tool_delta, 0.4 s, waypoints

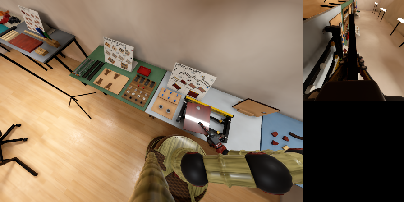R 419 885 169, -53 4 85, -15 -99 -5, 15. Base. Camera 1054, 0 91 40, 100 0 0

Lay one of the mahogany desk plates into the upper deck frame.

R519481511498488517485 B500500500
